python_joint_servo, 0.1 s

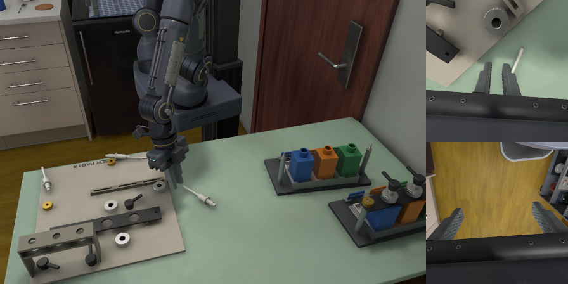R joints 20 -22 18 115 -13 85 -2, 251 -279 305, 0 0 -100, 0 100 0, 110. L joints 28 15 -22 117 -37 33 99, 258 512 63, -8 22 -97, -88 -47 -3, 16. Torso joints 533. Base. Camera 510 1196 775, -37 -69 -62, -88 47 1
right.servo_j([0.354, -0.389, 0.317, 2.003, -0.231, 1.492, -0.042])
right.gripper.move(0.110)
left.servo_j([0.494, 0.258, -0.381, 2.042, -0.652, 0.569, 1.734])
left.gripper.move(0.016)
torso.move(0.533)
base.move(0.000, 0.000, 0.000)

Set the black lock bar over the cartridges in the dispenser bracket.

left.servo_j([0.475, 0.305, -0.357, 1.932, -0.528, 0.642, 1.818])
left.gripper.move(0.052)
